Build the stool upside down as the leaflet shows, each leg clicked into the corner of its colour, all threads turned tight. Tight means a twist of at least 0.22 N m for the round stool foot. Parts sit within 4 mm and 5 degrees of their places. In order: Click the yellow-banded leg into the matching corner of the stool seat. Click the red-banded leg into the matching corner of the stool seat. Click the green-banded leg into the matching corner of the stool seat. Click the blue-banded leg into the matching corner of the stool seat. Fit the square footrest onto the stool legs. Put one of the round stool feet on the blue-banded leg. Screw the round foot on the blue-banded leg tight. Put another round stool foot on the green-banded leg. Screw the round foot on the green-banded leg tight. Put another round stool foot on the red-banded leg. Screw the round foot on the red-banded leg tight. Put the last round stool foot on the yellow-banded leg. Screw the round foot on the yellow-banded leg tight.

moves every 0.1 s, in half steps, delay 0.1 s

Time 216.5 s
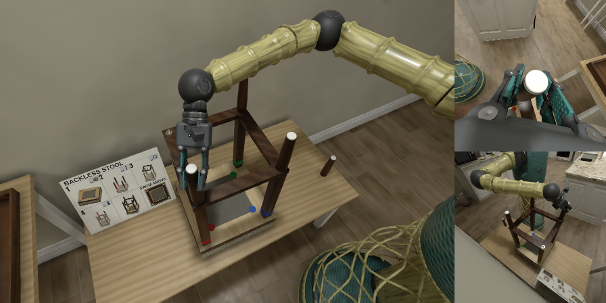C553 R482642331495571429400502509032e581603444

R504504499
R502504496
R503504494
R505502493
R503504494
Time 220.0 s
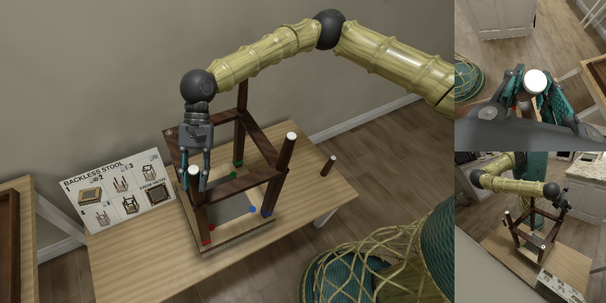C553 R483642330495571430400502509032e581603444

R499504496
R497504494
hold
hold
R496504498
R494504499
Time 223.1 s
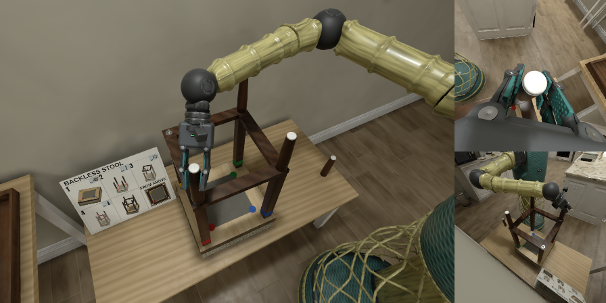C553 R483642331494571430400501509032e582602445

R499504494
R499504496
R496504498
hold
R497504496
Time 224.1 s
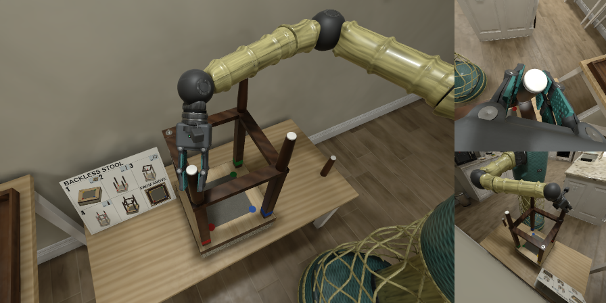C553 R482642330496571430400503509032e581603443

R500504500502502502500
R498504500502496502500
R498504500502492500500
hold
R500504500500504502500
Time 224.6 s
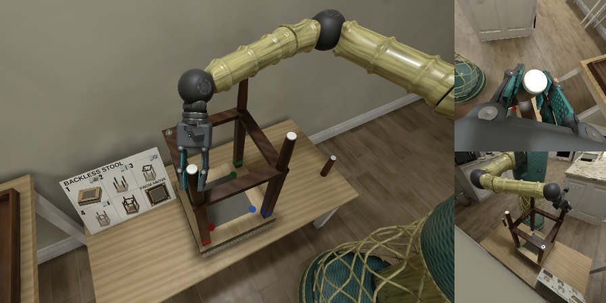C553 R482642331496571430400503508032e581603443

R500502500500508502500
hold
R498504498502498500500
R499504496500494500500
R500504496500494500500
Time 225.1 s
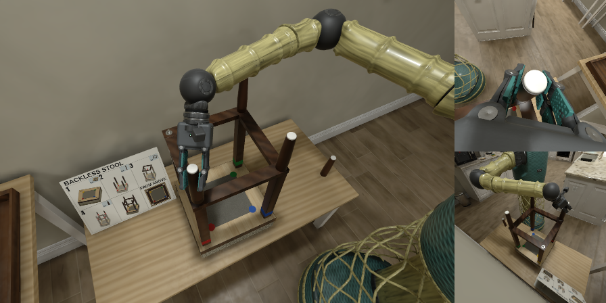C553 R482642331495571430401502510032e581602444

R500504498500500502500
R498504498500506500500
R498502498500506500500
R500504498502500500500
R498504498500494500500
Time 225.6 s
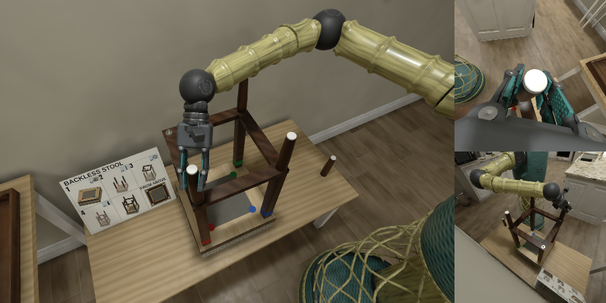C553 R482642331494571430401502510032e581602444

R498504498500494500500
R498502500500500502500
R498504500500506502500
R498504500500506502500
R500502500
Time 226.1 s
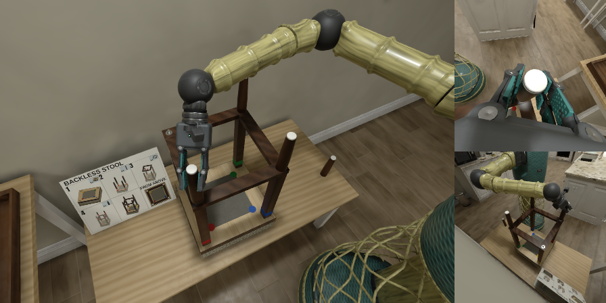C553 R482642331495571430401502510032e581603444

R500504500502494500500
R500504500502492500500
R502504500
R502504500500504500500
R502502498500508500500
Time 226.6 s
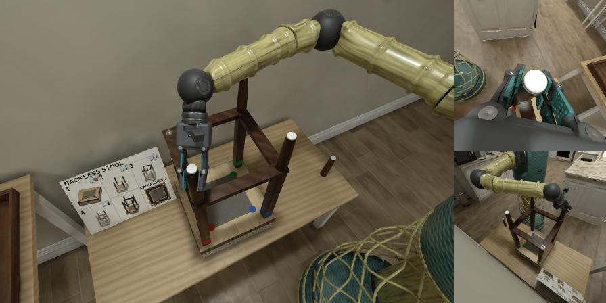C553 R482642331496571430400502507032e581603444

hold
R502504496500496498500
R501504494500492498500
hold
R501504494500502498500
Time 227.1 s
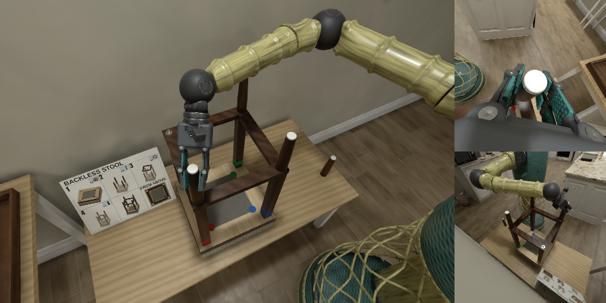C553 R482642331495571430400501508032e581602444

R500504496500506500500
R499502496
R498504498498500498500
R498504498498494498500
R496504500500494500500
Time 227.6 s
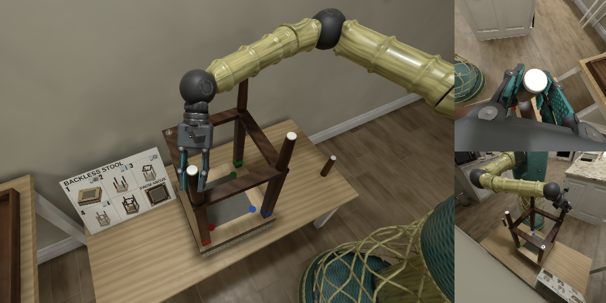C553 R482642330494572430401501510032e581602444

R498502500500500500500
R498502500500506502500
R500504502502506502500
R500504504502500502500
R500504502500494500500
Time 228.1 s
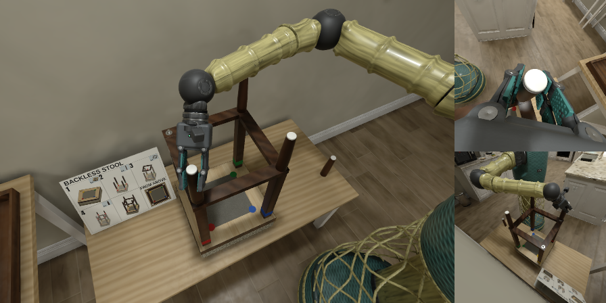C553 R482642331494571430401502511032e581602444

R500502500500494500500
R500504498
R502504498500506500500
R502502496500508500500
R504502497
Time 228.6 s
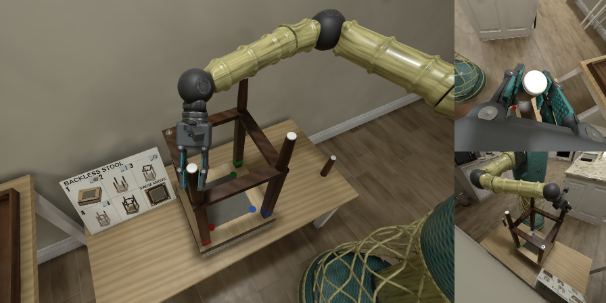C553 R482642331495571430400502509032e581602444

R504504497500496498500
R502504496500492498500
R503504494
R503504492500502498500
R505504495500508498500
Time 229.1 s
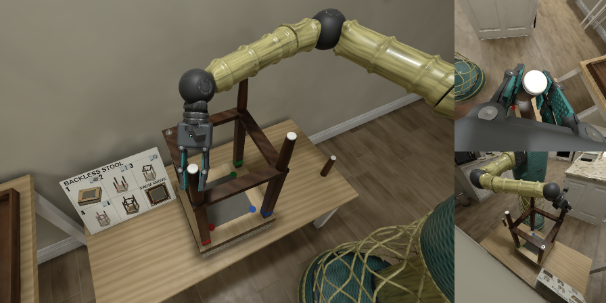C553 R483642331495571430400501508032e581602444

R502502496
R500504496499498496500
R499504496499492496500
R499502496
R499502496500500500500
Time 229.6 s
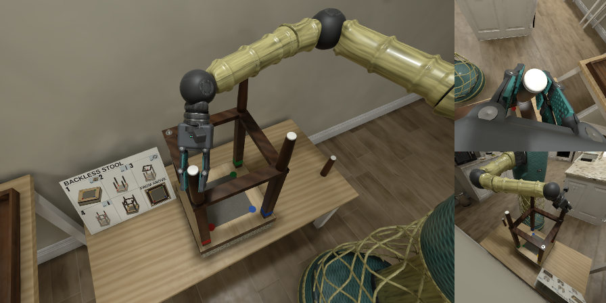C553 R483642330495571430400502509032e581602444

R498502498500506502500
R496504498
R496502500500500500500
R494504499500494500500
R494504499500494502500
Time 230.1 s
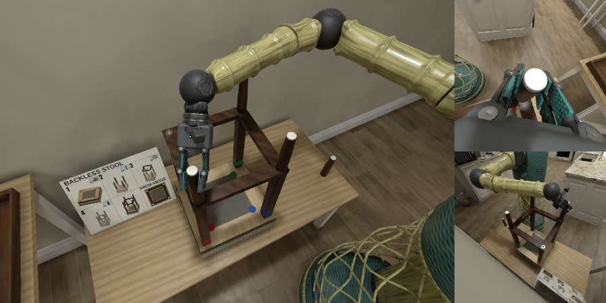C553 R482642330495571430401502510032e581602444

R496504501500500502500
R496502501502506502500
R498502502502506502500
R498504502
R500504502500496502500
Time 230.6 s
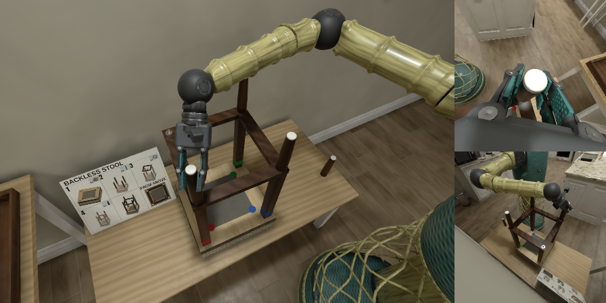C553 R482642331495571430401502510032e581602444

R502504500500492502500
R500502500
R500502500502504500500
hold
hold
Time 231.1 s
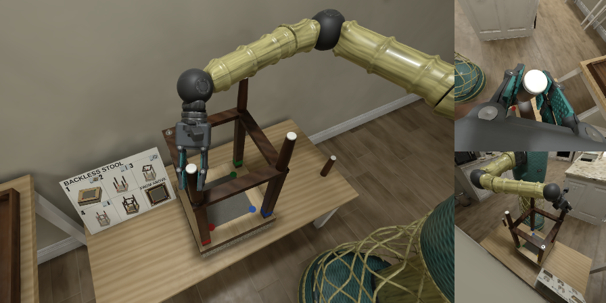C553 R482642331495571430400502509032e581602444

hold
hold
R500504500500498500500
hold
hold
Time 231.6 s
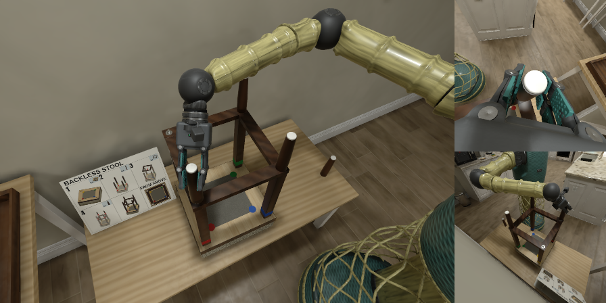C553 R482642331495571430400502509032e581602444

R500502498
hold
R500504496
hold
R500502496
R499502496
R497504496
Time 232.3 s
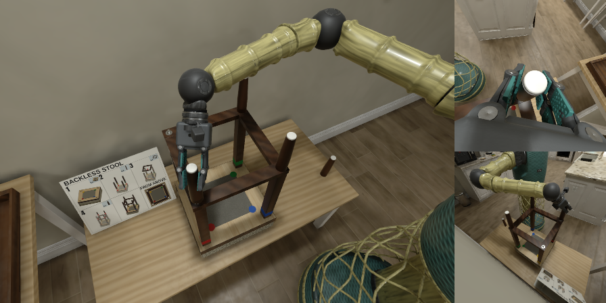C553 R482642331495571430400502509032e581602444

hold
R498502500
R500502502
R500504504
hold
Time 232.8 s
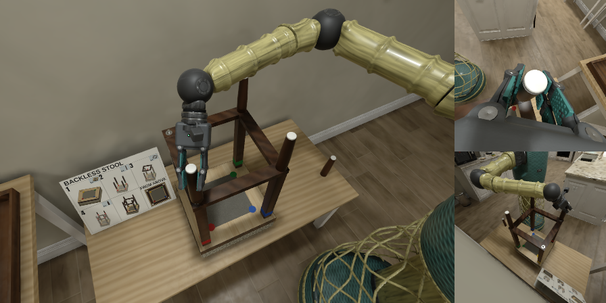C553 R482642331495571430400502509032e581602444

R500502500
R502502500
R504502499
R502504496
R502504496
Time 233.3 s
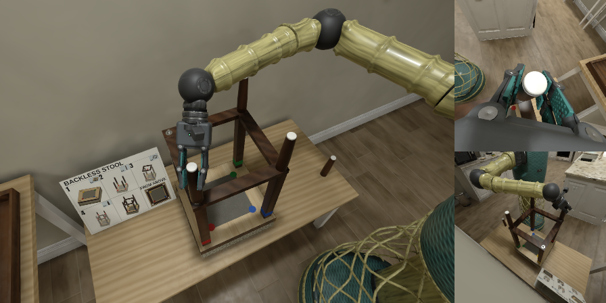C553 R482642332495571430400502509032e581602444

R505502495
R503504492
R501502492
hold
R499504494
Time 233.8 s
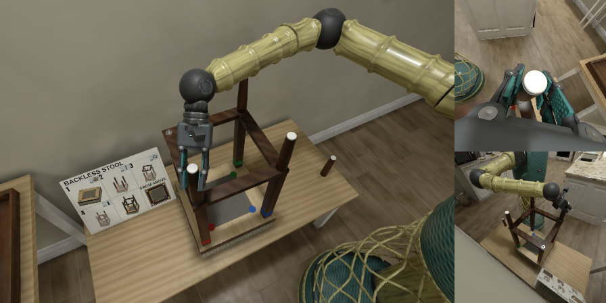C553 R482642331494572430400501509032e581602444

R499504494
R497502496
R496502498
R496502500
R494504499
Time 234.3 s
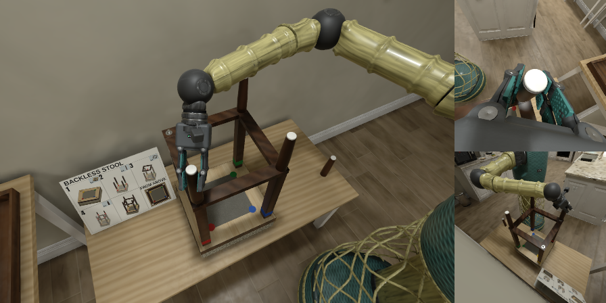C553 R482642330495571430400502509032e580602443

R494502501
R496502501
R498504502
R500504504
R500502504
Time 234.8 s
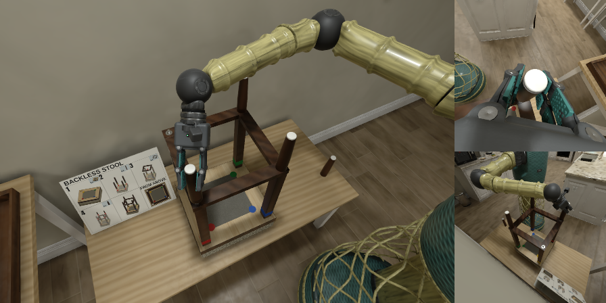C553 R481642331495571430400503509032e580602443

hold
R500504500
R502504502
hold
R504502500
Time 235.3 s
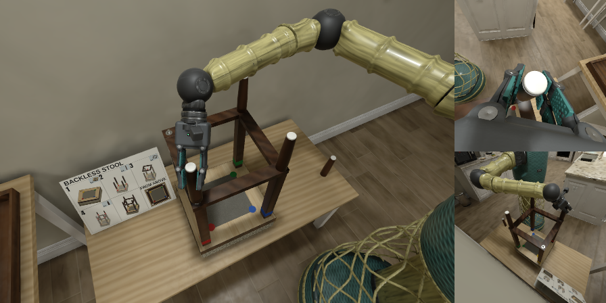C553 R481642332495571430400502509032e581602444

hold
R504504499
R504504497
R506504497
R506502497
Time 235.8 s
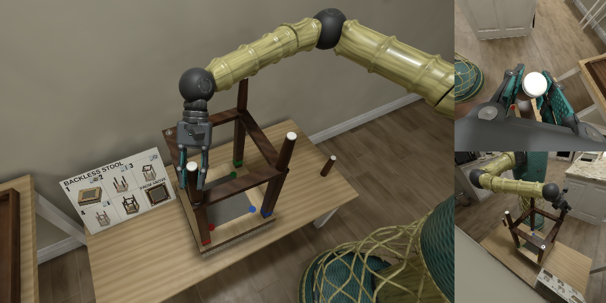C553 R482642332494571430400500509032e582602444

R507502495
R505502493
R503504492
R501502492
hold
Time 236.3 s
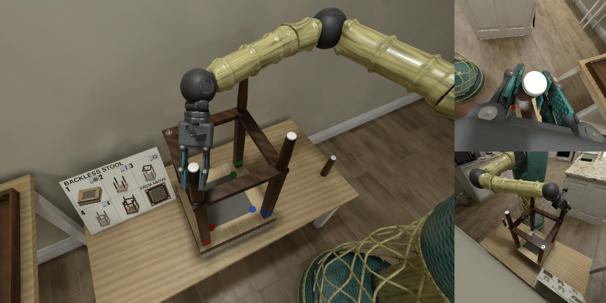C553 R483643331494571430400501509032e582602444

R501504494
hold
R501502494
hold
R499504496
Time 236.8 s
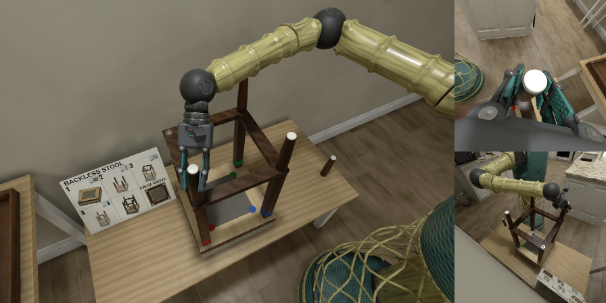C553 R483642331494572430400501509032e581602444

R497502496
hold
hold
R497504496
R494502497
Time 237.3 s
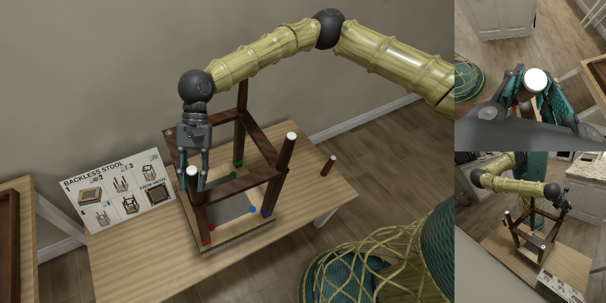C553 R482642330495572430400502509032e581602443

R494502499
R494504499
R494504499
R496502501
R496502501
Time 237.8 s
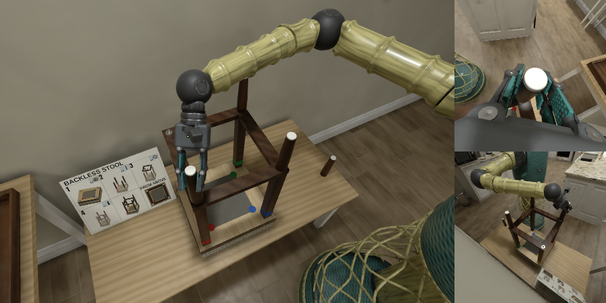C553 R481642330496571430400503509032e580602443

R496502503
hold
R498504500
R500504500
R500502502
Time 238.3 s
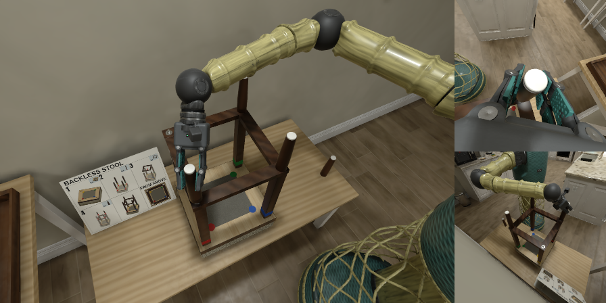C553 R481642331495571430400503509032e580602443

hold
R500504502
R500504502
R502502502
R502504502
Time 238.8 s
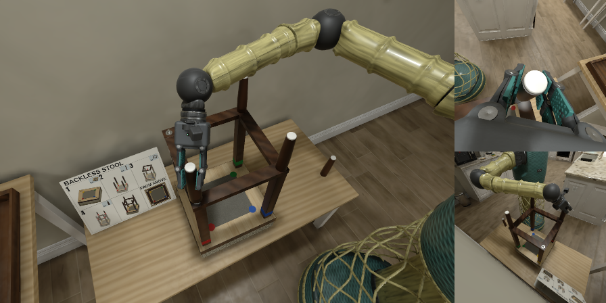C553 R481642332495571430400502509032e581602443

hold
R502502500
R504502500
R504504500
R506504501
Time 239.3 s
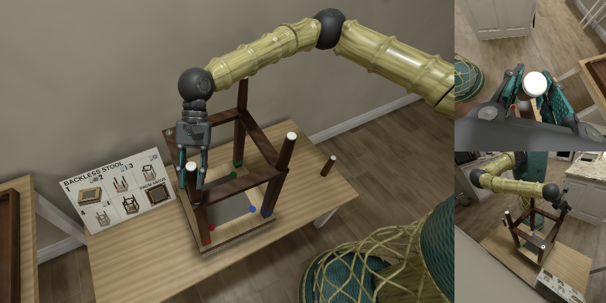C553 R481642332494571430400501509032e581602444

R506502499
R506502497
R505502495
R503502494
R500504496
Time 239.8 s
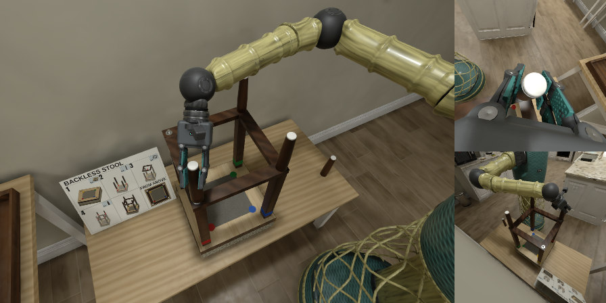C553 R482643332494572430400501509032e582602445

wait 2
R500502498
hold
R503502494
hold
R505504495
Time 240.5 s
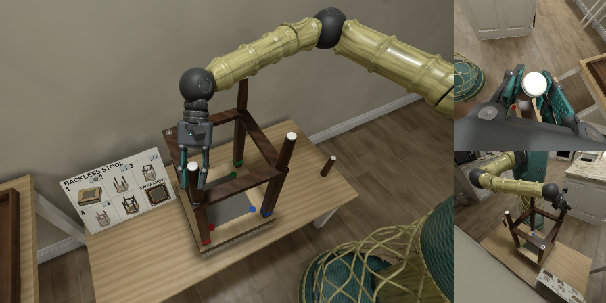C553 R482643332494572430400501509032e582602444

R505502495
R505502493
R505504493
R503504494
R502502496
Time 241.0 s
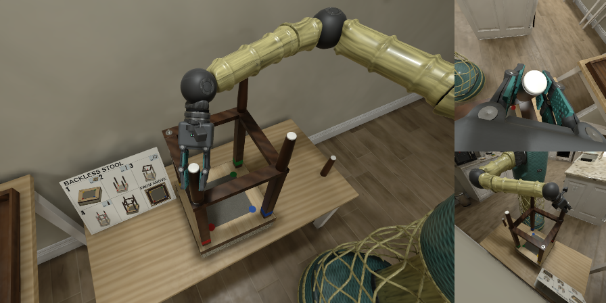C553 R483643331494571430400501509032e582602445

R501502494
hold
R501504494
R501502494
R499502494
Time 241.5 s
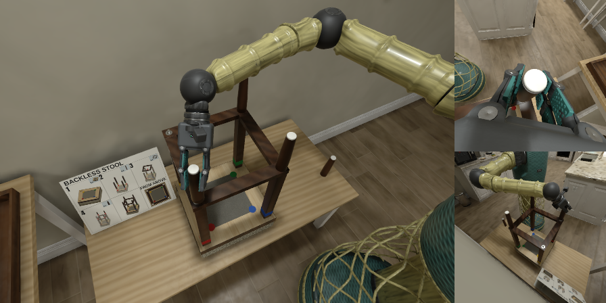C553 R483643331494572430400501509032e582602444

hold
R499504496
R499504496
R497502496
hold
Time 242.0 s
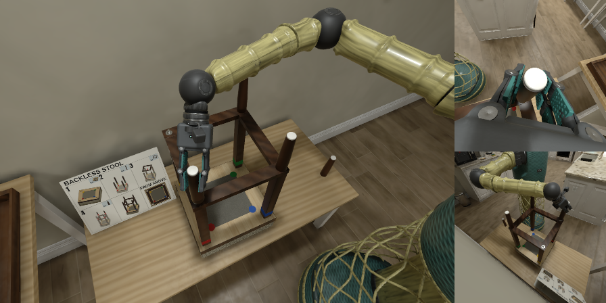C553 R483642330495572430400502509032e581602444

R495502495
hold
R496504498
R494502499
hold
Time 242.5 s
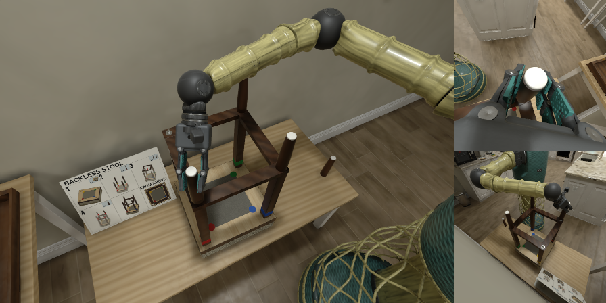C553 R482642330496571430400503509032e580602443

hold
R496504500
hold
R496502501
R494502501
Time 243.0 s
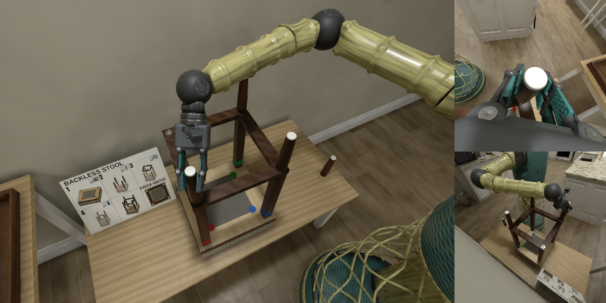C553 R481642330496571430400503509032e580602443

R494504501
R498504502
R498502502
hold
R498504500
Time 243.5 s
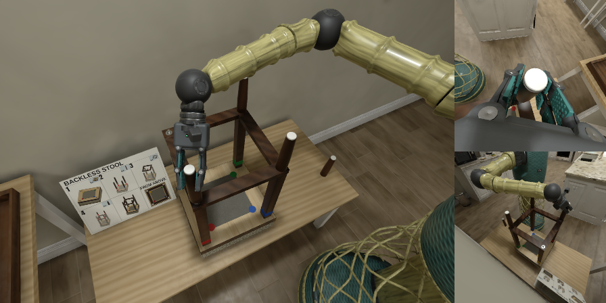C553 R481643331495571430400503509032e580602443

R498504502
hold
R500502502
hold
R498504502
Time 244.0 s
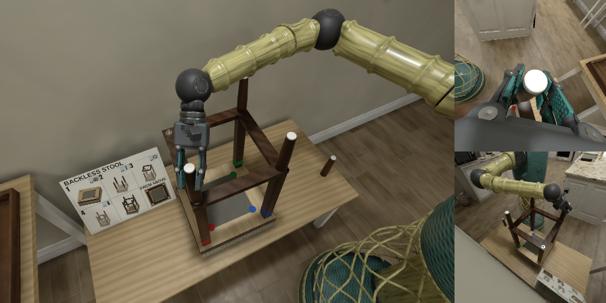C553 R481643331495571430400502509032e580602443

R500502502
hold
R502504500
R502504502
R502502502
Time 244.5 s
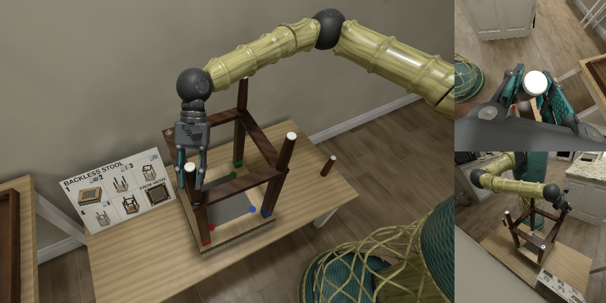C553 R481643332495571430400502509032e581602443

R502502502
R504504500
hold
R504502499
R506502499
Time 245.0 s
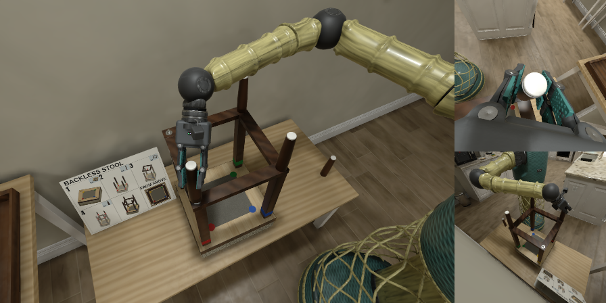C553 R481643332494571430400501509032e582602444

hold
R504504499
R506504499
R506502497
R505502495
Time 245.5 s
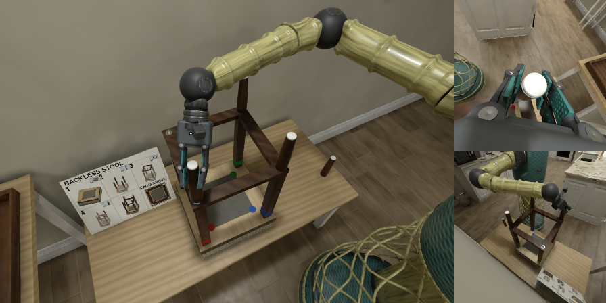C553 R482643333494571430400500509032e582602445

R503502494
hold
R502504498
hold
R500502498
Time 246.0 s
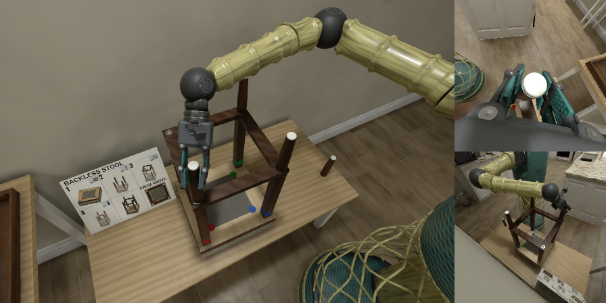C553 R483643332494571430400501509032e582602445

hold
R502502496
R503504492
R505502493
hold
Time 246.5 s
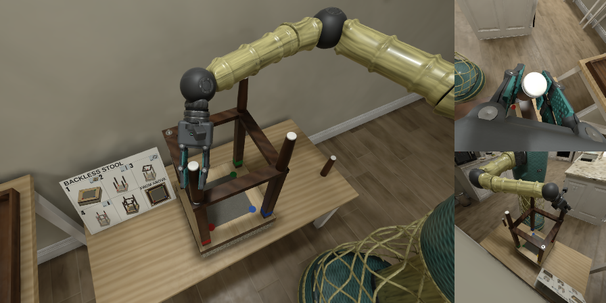C553 R483643332494572430400501509032e582602445

R505504495
R503504494
R503502494
R503502492
hold
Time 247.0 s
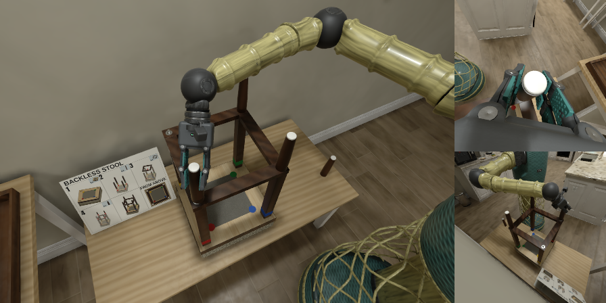C553 R483643331494571430400501509032e582602445

R503504494
hold
R500502496
R501502494
hold
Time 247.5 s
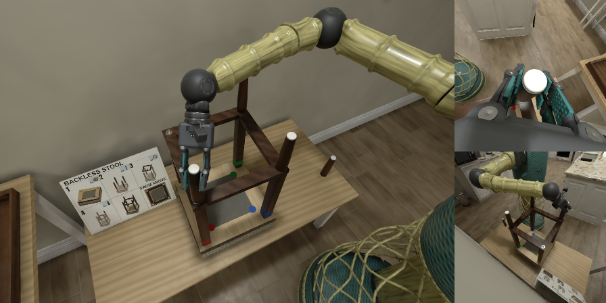C553 R483643331494571430400501509032e582601444

hold
hold
R500498498
R500494498
R496492498497502496500
R492492497495502495500
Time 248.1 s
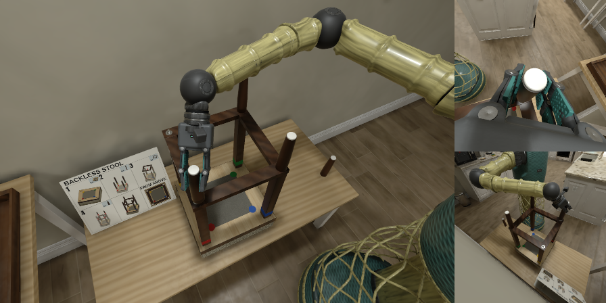C553 R483642330495571430400502509032e581601444

hold
hold
R500498500
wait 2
R498498500
R496500501
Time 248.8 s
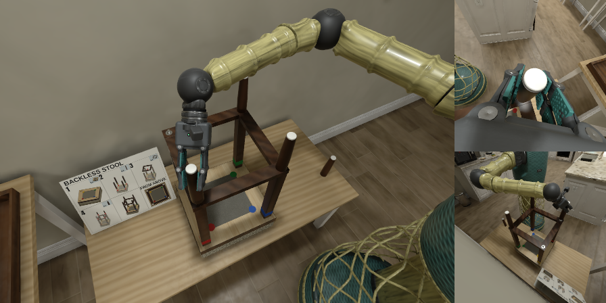C553 R482641330496570428401504510032e581602444

R498502500
R500506498
R500508498
R500508498
R502510500
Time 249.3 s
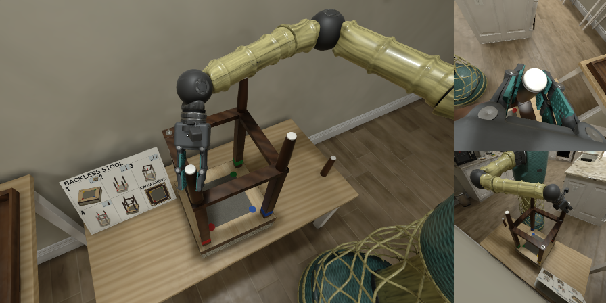C553 R481643331496570428401504510032e581602443

R502510500
R500506498
hold
hold
R500500500500500500518
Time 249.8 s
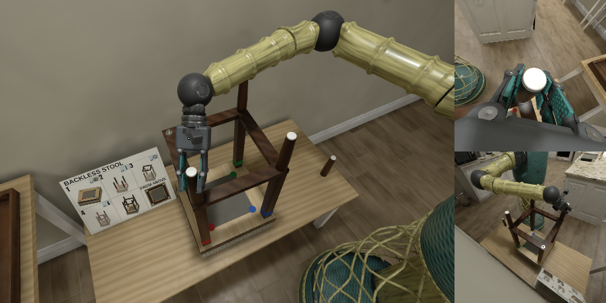C553 R482645330496570428401504510032e581603443

hold
hold
hold
R500498498502500500500
R500500498514500500500
